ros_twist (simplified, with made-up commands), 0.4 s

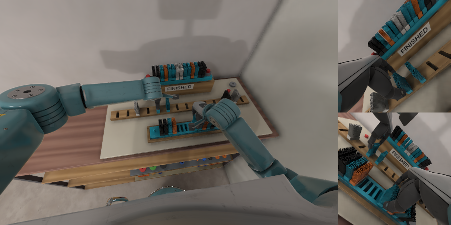R 416 -177 872, 0 0 -100, 100 0 0, 33, tips 16 13 124, 15 77 125, 6 45 63. L 547 -14 869, 0 0 -100, -100 0 0, 33, tips 15 -13 125, 15 -79 125, 6 -43 74. Base. Camera 133 -11 1370, 56 -9 -82, -15 -99 0

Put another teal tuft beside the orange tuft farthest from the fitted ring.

right_twist: {linear: {x: 0.009, y: -0.001, z: 0.054}, angular: {x: 0.00, y: 0.00, z: 0.00}}
right_gripper: {position: 0.040}
right_thumb: {thumb_x: -0.001, thumb_y: -0.014, thumb_z: 0.000}
right_index: {index_x: 0.000, index_y: 0.015, index_z: 0.000}
right_middle: {middle_x: 0.000, middle_y: -0.002, middle_z: 0.016}
left_twist: {linear: {x: 0.000, y: -0.001, z: -0.022}, angular: {x: 0.00, y: 0.00, z: 0.00}}
left_gripper: {position: 0.014}
left_thumb: {thumb_x: 0.003, thumb_y: -0.042, thumb_z: -0.005}
left_index: {index_x: 0.004, index_y: 0.041, index_z: -0.005}
left_middle: {middle_x: 0.000, middle_y: 0.000, middle_z: -0.011}
cmd_vel: {linear: {x: 0.000, y: 0.000}, angular: {z: 0.000}}
